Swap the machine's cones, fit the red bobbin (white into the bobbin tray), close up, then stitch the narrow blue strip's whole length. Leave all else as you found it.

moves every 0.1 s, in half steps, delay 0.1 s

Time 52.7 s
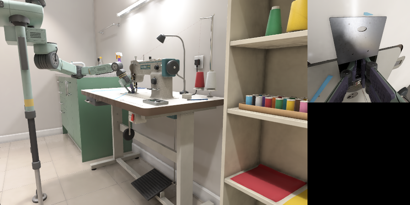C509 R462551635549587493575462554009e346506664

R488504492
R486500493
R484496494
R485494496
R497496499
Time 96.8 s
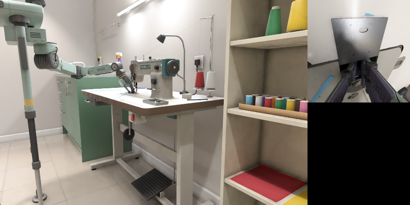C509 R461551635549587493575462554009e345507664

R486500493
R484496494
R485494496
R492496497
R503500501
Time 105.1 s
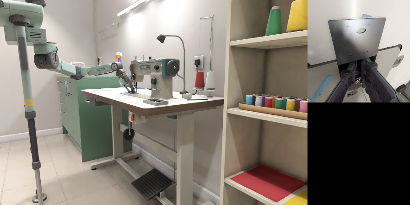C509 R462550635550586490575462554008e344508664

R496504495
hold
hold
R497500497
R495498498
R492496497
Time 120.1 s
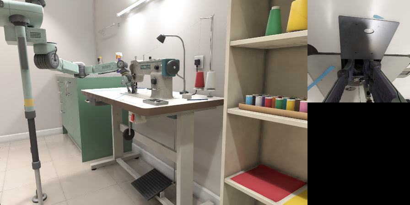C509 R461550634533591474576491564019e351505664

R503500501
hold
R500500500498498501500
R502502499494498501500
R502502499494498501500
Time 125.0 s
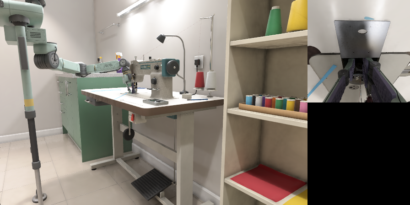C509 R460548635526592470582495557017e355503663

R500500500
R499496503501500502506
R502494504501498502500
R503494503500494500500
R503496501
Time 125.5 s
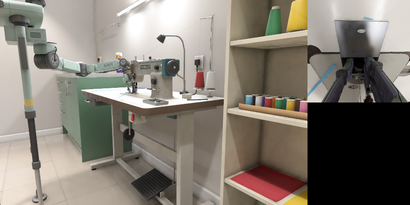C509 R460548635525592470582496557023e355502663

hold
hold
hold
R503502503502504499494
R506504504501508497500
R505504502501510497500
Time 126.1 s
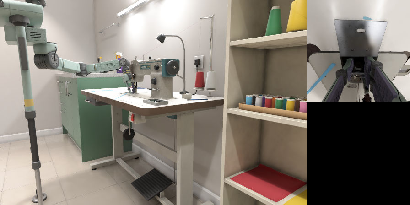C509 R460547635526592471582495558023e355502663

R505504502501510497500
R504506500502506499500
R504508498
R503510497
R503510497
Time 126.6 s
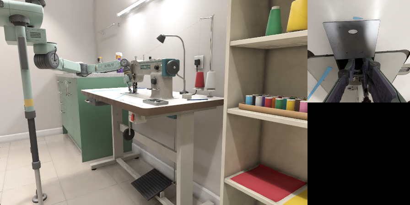C509 R461549636525592470585494552017e357503663

R501508497
R499504498
R495502498
R492500497
R492500497
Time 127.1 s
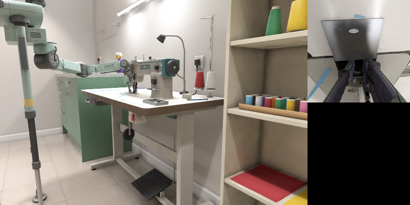C509 R461550635525592470585493552017e356503663

R493502494
R494502496
R494502496
hold
hold
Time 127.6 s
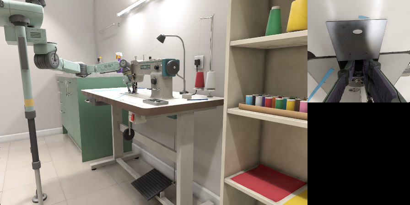C509 R461550635526592471585493553018e355503663

R497502499
R500502500
R503502503
R505502502498500501506
R503500501498498501500
R499498498496494502500
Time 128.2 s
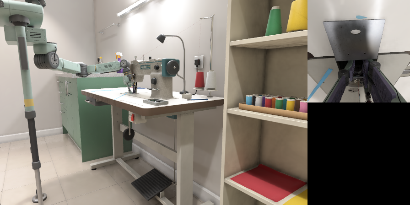C509 R461550635526592470585494553017e356503663

R497498497495492504500
R499498498495492504500
R499500498
hold
hold
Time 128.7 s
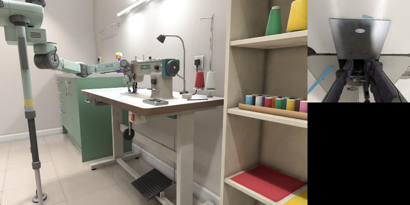C509 R461550635525592468582497558023e356503663

hold
R500490504503500497500
R497484508506502493487
R499486507509504490500
R502496504512502488500
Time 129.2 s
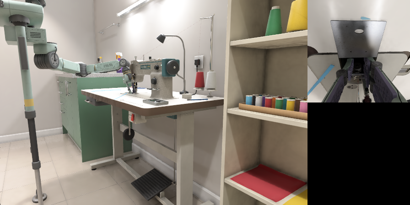C509 R460548635528591471582493557019e355503663

R502500504513502485500
R501500502511502486500
R501500502507502490500
R502500499505500496500
R502506499511498491500
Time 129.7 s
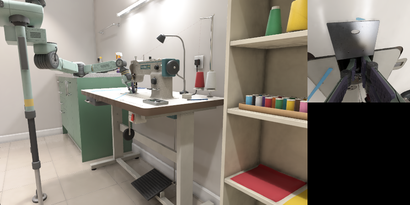C509 R461547636537590479582479554010e350503664

R501510497519498483500
R500510496519496483500
R499508494514496487500
R498506495507496492500
R496504495
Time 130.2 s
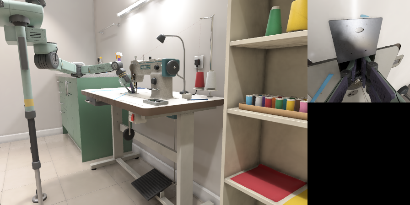C509 R461549635549587492576462552010e345504665

R497504499
R501504502
R503506501
R502506499
hold
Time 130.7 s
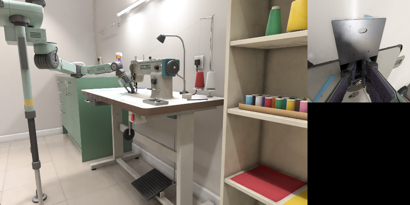C509 R461550635549587493576461552010e344505665

R497498499
R497496499
R496494500
R497498499
R500502500
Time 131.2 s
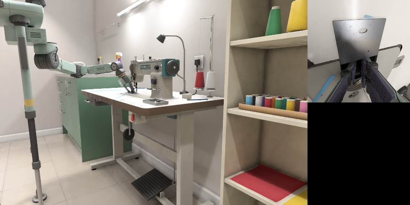C509 R461550635549587493576461553010e344505665

R502506499
R503506501
R500502500
R497498499
R496496500
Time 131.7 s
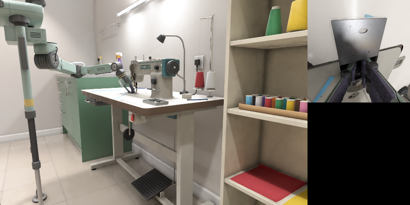C509 R461551635549587493576461553010e345505665

R496494500
R497498499
R500502500
R503506501
hold
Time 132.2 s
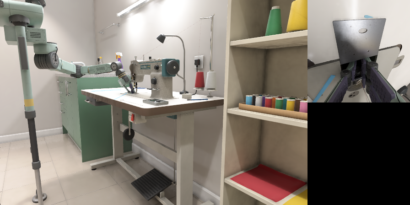C509 R461550635549587493576461553010e344505665

R501502502
R502498504
R502496504
hold
hold
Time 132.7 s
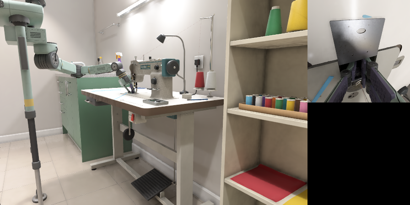C509 R461550635549587493576462552010e345505665

hold
R502500499495500498500
R504500498492500497500
R504502498
R501504497499500498500
hold
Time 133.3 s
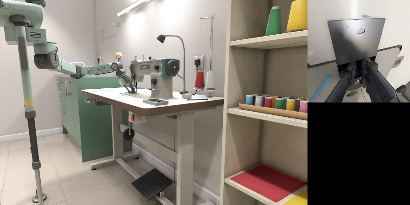C509 R462550635550586490575462554010e344506665

hold
R497502499
R494504496
R492500497
R493496499
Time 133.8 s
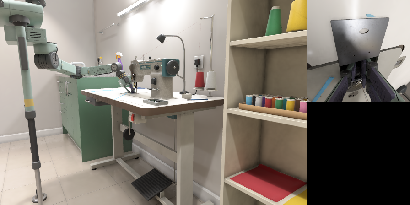C509 R461551635551586490575462554010e343507665

R493496499
R495496498
R498494501
R504496505
R508500503
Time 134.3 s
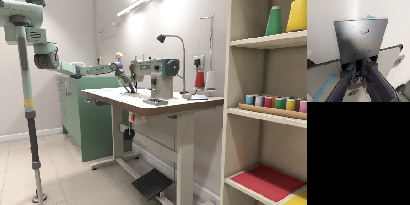C509 R460550635551586490575462554010e343506665

R507506501
R504506498
R501504497
hold
R499502498
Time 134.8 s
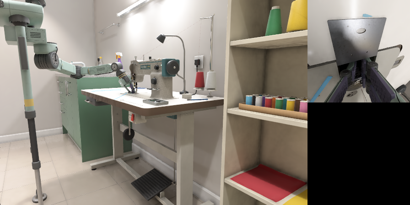C509 R462550635551586490575462554010e344507665

R497504497
R494504496
R493500499
R493496499
R493496499
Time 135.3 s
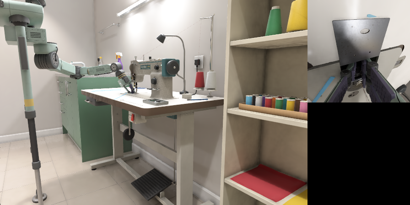C509 R461551635551585490575462554011e343507665

R495496498
R498494501
R504494505
hold
hold
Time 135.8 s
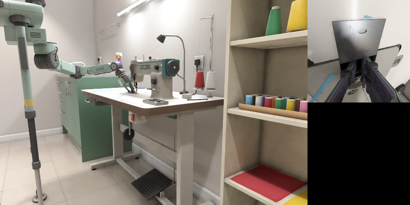C509 R461549635551586490575462554010e343506665

hold
R504504498
R505508498
R504508498
R502506499
R497506497
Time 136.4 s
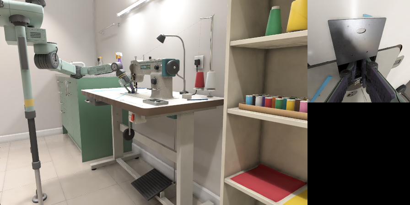C509 R462550635551586490575462554010e344507665

R491504495
R491498495
R493494499
R490492498
R490492498
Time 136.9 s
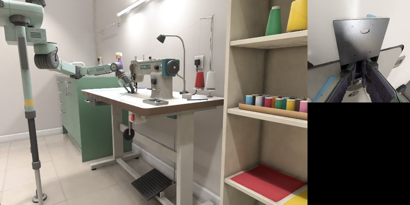C509 R461550635551585490575462554010e343507665

R496494502
R503498503
R511504504
R512508501
R508510499
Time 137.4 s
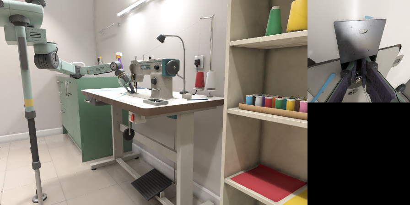C509 R461549635551586490575462554010e343506665

R502506499
R497504497
R493504494
R492500497
R493494499
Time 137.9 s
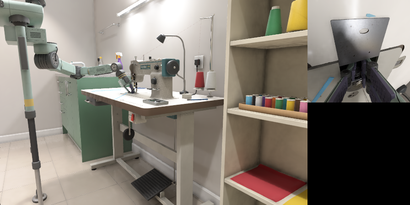C509 R461551635551586490575462554011e343507665

R490492498
R490492498
R496494500
R503496503
R511502504
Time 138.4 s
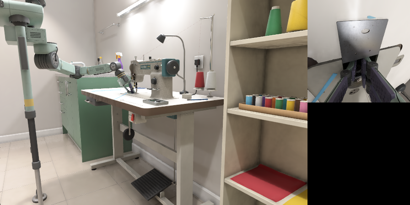C509 R460549635551586490575462554010e342506665

R512508501
R508510499
R502508499
R497506497
R491504495
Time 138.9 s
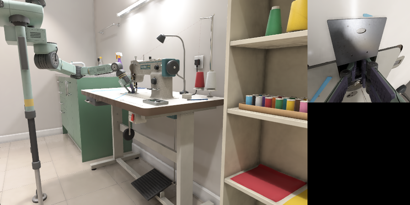C509 R462551635551586490575462554010e344507665

R491498495
R493494499
R490492498
R490492498
R496494502
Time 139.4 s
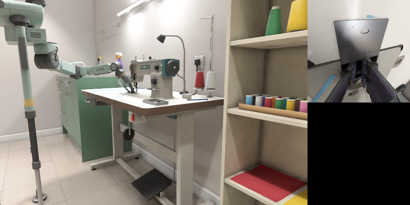C509 R460550635551585490575461554010e342507665

R503496503
R511502504
R513510501
R508510499
R502506499
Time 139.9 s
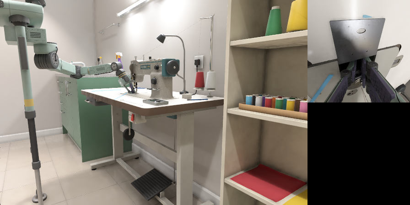C509 R462550635551586490575462554010e344507665

R497504497
R491504495
R492500497
R493496499
R490492498
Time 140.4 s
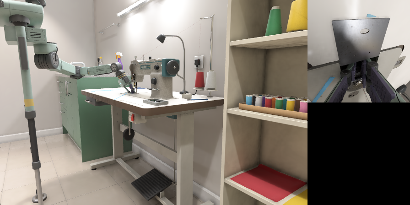C509 R461551635551585490575462554011e343507665

R488490499
R493494499
R501498502
hold
hold
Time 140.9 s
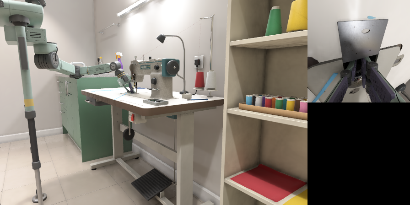C509 R460549635551586490575462554010e342506665

hold
R507504501
R514508502
R511510500
R502506499
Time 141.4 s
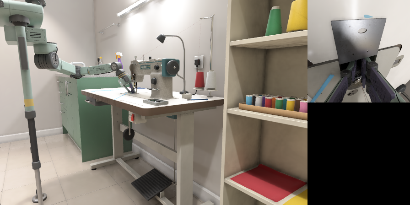C509 R462550635551586490575462554010e344507665

R496504495
R491504495
R492500497
R491496500
R488492499
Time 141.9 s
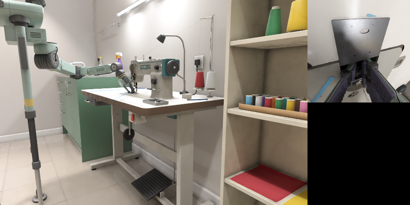C509 R461551635551585490575461554011e343507665

R488490499
R496494500
R503498503
R511504504
R513508501
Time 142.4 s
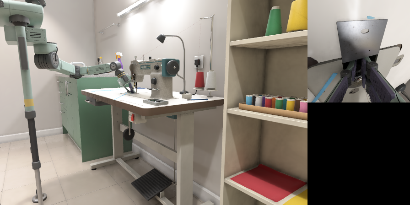C509 R460549635551586490575462554010e342506665

R508510499
R502506499
R497504497
R493504494
R492500497
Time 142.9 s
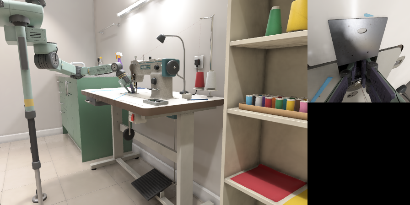C509 R462551635551586490575462554010e344507665

R491494500
R490492498
R490492498
R496494500
R503496503
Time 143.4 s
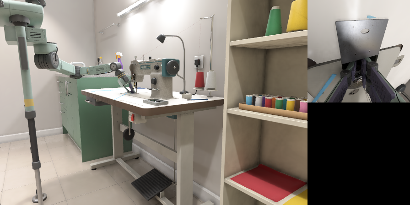C509 R460549635551585490575462554010e342507665

R511502504
R512508501
R508510499
R502506499
R497506497
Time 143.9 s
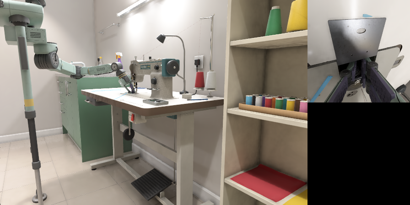C509 R462550635551586490575462554010e344507665

R493504494
R492498497
R493496499
R490492498
R490492498
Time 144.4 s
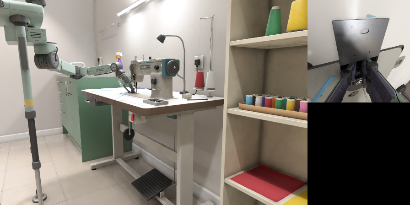C509 R461550635551585490575462554010e343507665

R496494500
R503496503
R510502502
R512508501
R509510500
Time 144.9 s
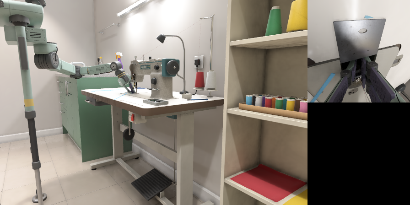C509 R461549635551586490575462554010e343507665

R502508499
R496506495
R491504495
R492498497
R493496499
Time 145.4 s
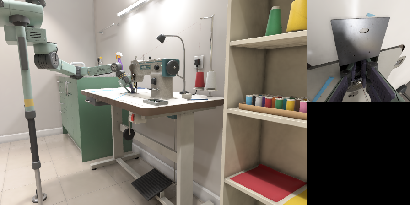C509 R461551634551585490575462554011e343508665

R490492498
R490490498
R496492500
R503496503
R511504504
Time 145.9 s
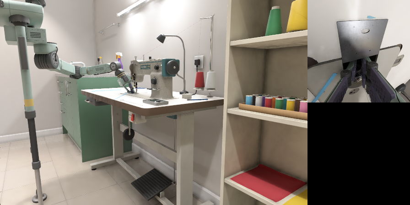C509 R460549635551586490575462554010e342507665

R512510501
R506510499
R502506499
R497504497
R493504494
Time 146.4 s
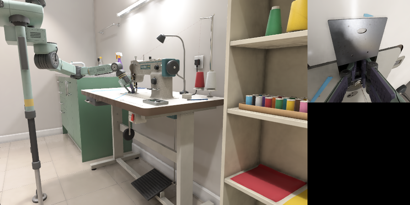C509 R462551635551586490575462554010e344507664

R492500497
R493494499
R490492498
R488492499
R494494501
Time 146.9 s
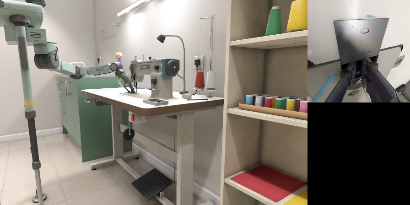C509 R460550635551585490575462554010e343507665

R501496502
hold
hold
R500500500
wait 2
R507506501
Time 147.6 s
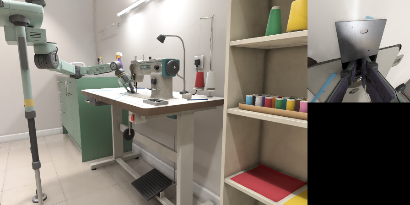C509 R460549635551586490575462554010e342507665

R513510501
R511510500
hold
R500502500
hold
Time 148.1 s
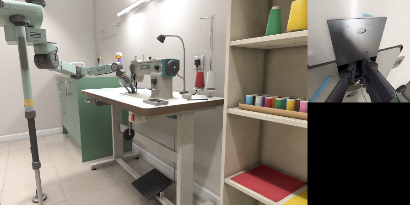C509 R462551635551586490575462554010e344507664

hold
hold
R497502497
R493504494
R494504496
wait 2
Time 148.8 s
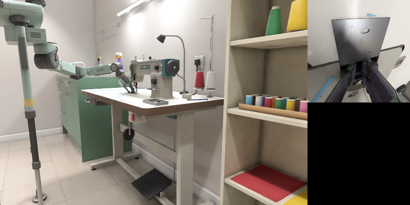C509 R461551634551585490575461554011e343508664

R495498498
R493496499
R493496499
hold
hold
